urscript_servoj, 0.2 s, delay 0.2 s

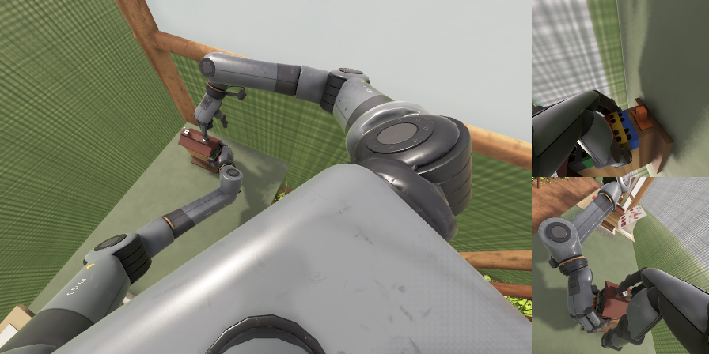R joints 48 47 -50 87 98 -71 -62, 568 -122 192, 0 -1 -100, -13 99 -1, 49, tips 17 0 124, 27 87 126, 6 44 75, -13 40 67. L joints 41 9 -92 62 -35 -59 44, 561 -82 62, 76 45 -47, -51 86 0, 51, tips 10 -11 123, 26 -77 125, 6 -80 124, -15 -78 121. Torso joints 796. Base. Camera 97 -35 728, 35 -24 -91, -57 -83 0
servoj([0.8400, 0.8257, -0.8659, 1.5215, 1.7087, -1.2356, -1.0738]) # right
rq_move(124) # right
set_thumb([0.017, 0.000, 0.124]) # right
set_index([0.027, 0.087, 0.126]) # right
set_middle([0.006, 0.044, 0.075]) # right
set_ring([-0.013, 0.040, 0.067]) # right
servoj([0.7182, 0.1610, -1.6126, 1.0866, -0.6037, -1.0294, 0.7631]) # left
rq_move(120) # left
set_thumb([0.010, -0.011, 0.123]) # left
set_index([0.026, -0.077, 0.125]) # left
set_middle([0.006, -0.080, 0.124]) # left
set_ring([-0.015, -0.078, 0.121]) # left
set_torso([0.796])
set_base([0.000, 0.000, 0.0000])

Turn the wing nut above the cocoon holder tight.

servoj([0.9099, 0.7223, -0.8762, 1.3621, 1.7032, -1.2620, -1.1154]) # right
rq_move(115) # right
set_index([0.028, 0.094, 0.124]) # right
set_middle([0.006, 0.044, 0.074]) # right
set_ring([-0.013, 0.040, 0.066]) # right
servoj([0.7178, 0.1501, -1.6171, 1.0597, -0.5977, -1.0170, 0.7677]) # left
rq_move(160) # left
set_thumb([0.019, -0.051, 0.113]) # left
set_index([0.024, -0.058, 0.121]) # left
set_middle([0.006, -0.069, 0.122]) # left
set_ring([-0.015, -0.072, 0.120]) # left
